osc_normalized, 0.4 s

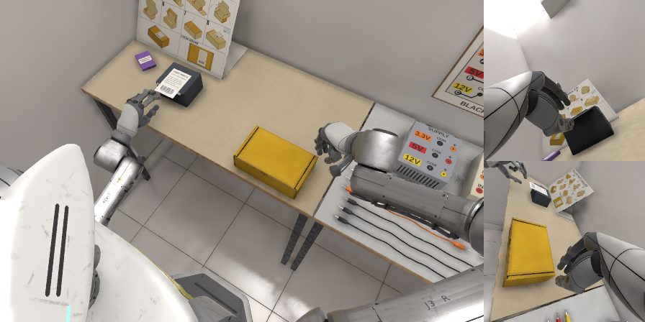R 612 -141 971, 4 2 -100, 58 81 4, 12, tips 16 37 134, 24 64 136, 6 65 135, -11 65 131. L 544 423 888, 93 6 -37, -37 -3 -93, 26, tips 15 -29 134, 25 -71 135, 7 -72 135, -11 -43 71. Base. Camera 122 -209 1751, 40 28 -88, 55 -84 -2

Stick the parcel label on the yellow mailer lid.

[-0.002, 0.001, 0.001, 0.000, 0.000, 0.000, 0.77, 0.000, 0.000, 0.000, 0.000, 0.000, 0.000, 0.000, 0.000, 0.000, 0.000, 0.000, 0.000, 0.206, 0.015, -0.052, 0.000, 0.000, 0.000, 0.49, 0.000, 0.000, 0.000, 0.000, 0.000, 0.000, 0.000, 0.000, 0.000, 0.000, 0.000, 0.000, 0.000, 0.000, 0.000]
